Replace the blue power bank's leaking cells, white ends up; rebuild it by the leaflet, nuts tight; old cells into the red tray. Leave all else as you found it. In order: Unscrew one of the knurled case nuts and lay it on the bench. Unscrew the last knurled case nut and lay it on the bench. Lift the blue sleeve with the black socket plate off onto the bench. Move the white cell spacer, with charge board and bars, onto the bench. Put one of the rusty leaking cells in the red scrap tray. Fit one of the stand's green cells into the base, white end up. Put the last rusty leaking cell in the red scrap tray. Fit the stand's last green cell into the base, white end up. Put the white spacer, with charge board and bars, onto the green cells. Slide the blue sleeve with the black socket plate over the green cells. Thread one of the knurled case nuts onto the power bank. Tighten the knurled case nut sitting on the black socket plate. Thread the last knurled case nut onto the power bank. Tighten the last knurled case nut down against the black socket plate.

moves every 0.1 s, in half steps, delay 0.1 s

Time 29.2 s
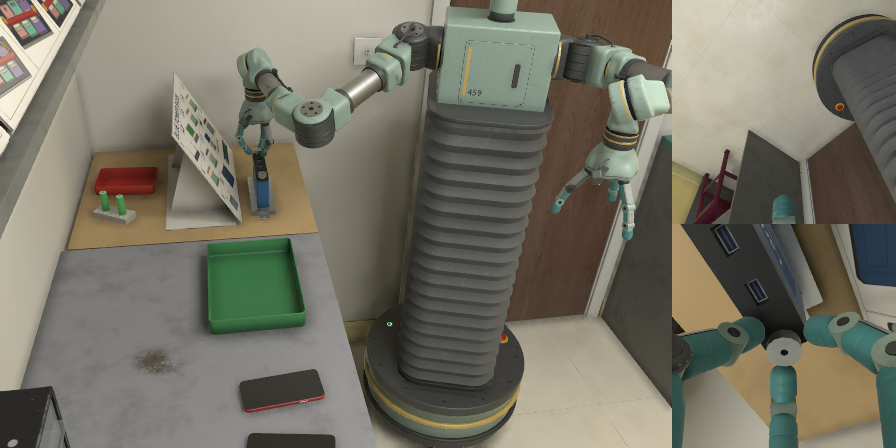C533 R449704652500600500438500578029t500478646i520511647m480511646e489658597 L634668523500600500401500515142t500582647i571459647m429459647e693620561

R502496503500644500500
R504498502500636500500
R503498501500598500500
R501498502
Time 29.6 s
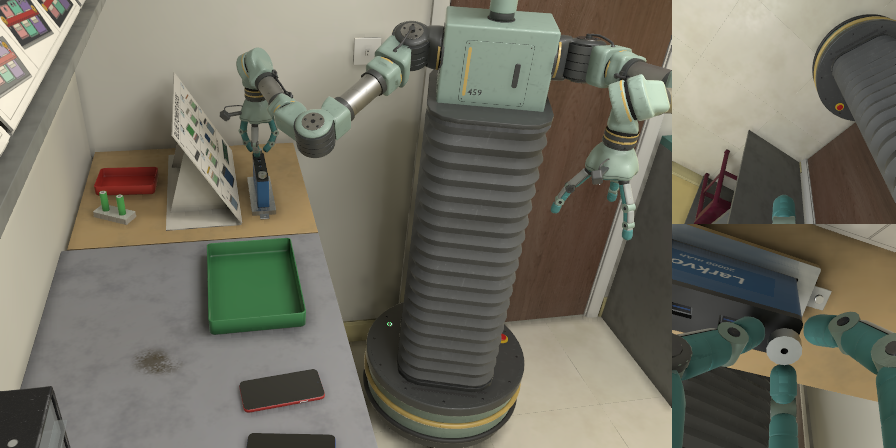C533 R449704652500600500512500599029t500478646i520511647m480511646e490665600 L634668523500600500401500515142t500582647i571459647m429459647e693619561

R501496502498520501500
hold
hold
hold
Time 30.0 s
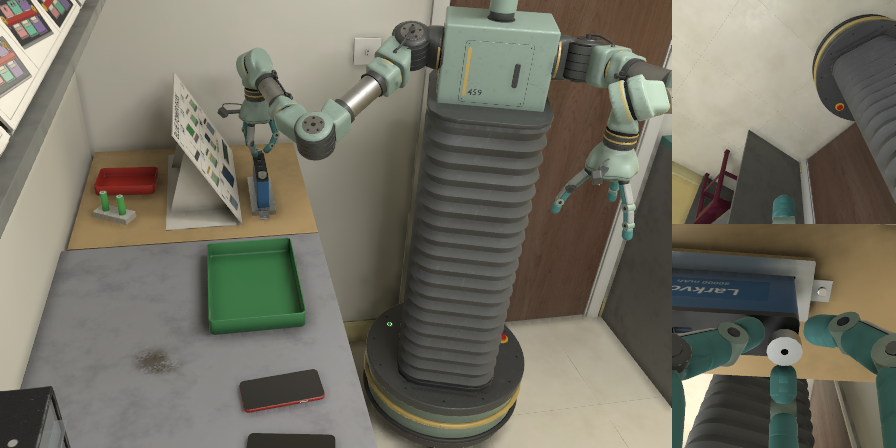C533 R449704652500600500527500596029t500478646i520511647m480511646e490668601 L634668523500600500401500515142t500582647i571459647m429459647e693619561

Rt500505500i494497499m504498500
hold
R502496503
Rt500505500i496498500m504498500
Rt500500501i500501500m504498500
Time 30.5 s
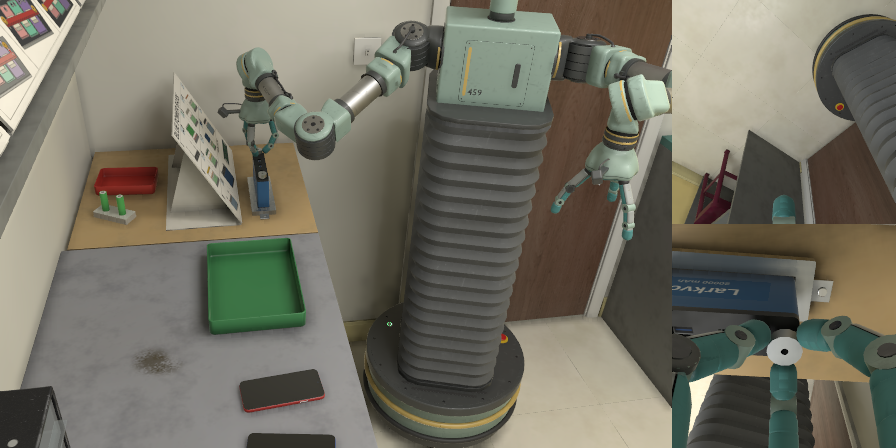C533 R449704652500600500527500596021t500482647i515509646m484509646e490667601 L634668523500600500401500515142t500582647i571459647m429459647e693619561

Rt500499500m504498500
Rt500504498i496498498m503498498
Rt500508496i491495496m507496496
Rt500507497i493496497m505497497
Rt500507497i493496497m506497497
R504496502500476500500
R504496502500432500500
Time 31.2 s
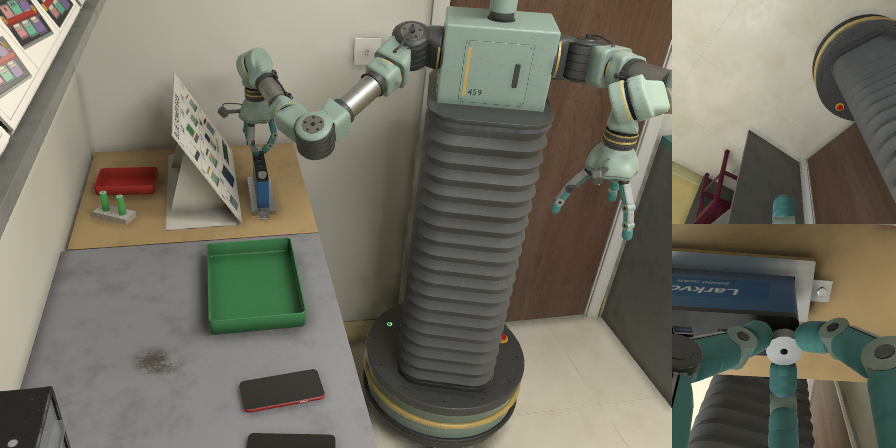C533 R449704652500600500527500596017t500483646i514508646m486508646e490667601 L634668523500600500401500515142t500582647i571459647m429459647e693619561

R504496502500390500500
R502496503501366502500
R501496502501358502500t500507497i494494496m508497496e500448474
R501496502500356500500t500508497i493493496m509497496
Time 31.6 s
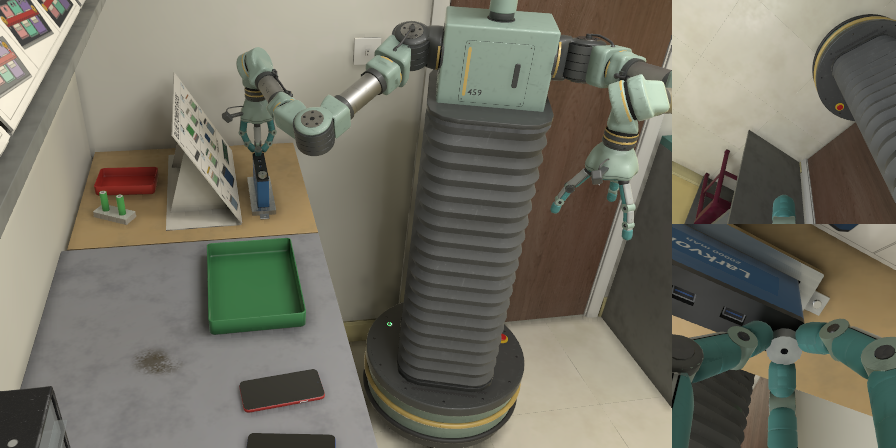C533 R449703652500600500479500598017t500484646i514509646m485507646e490663599 L634668523500600500401500515142t500582647i571459647m429459647e693619561

R503496501500354500500t500509496i492492495m510496495
R502496503500354500500i491492495
R502496503500354500500
R501496502500354500500m510496495
